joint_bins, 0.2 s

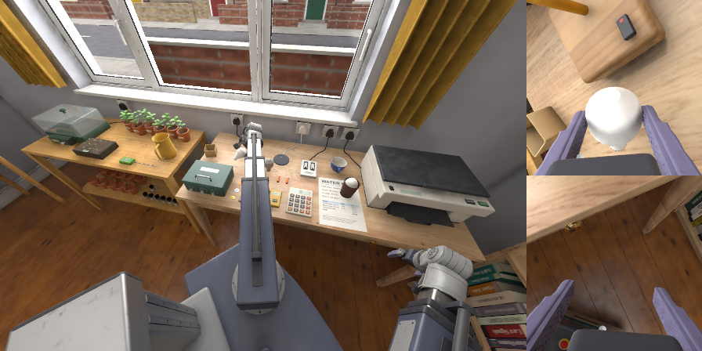R joints -15 4 15 0 -70 0, 533 -40 829, 33 9 -94, 26 -97 0, 80. L joints 61 87 101 -20 -67 -40, 315 804 847, -8 50 -86, 27 -82 -50, 55. Torso joints 563. Camera 2 68 1513, 36 57 -74, 85 -53 0

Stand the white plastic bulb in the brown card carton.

128 128 128 128 128 128 255 132 129 129 122 136 153 152 128
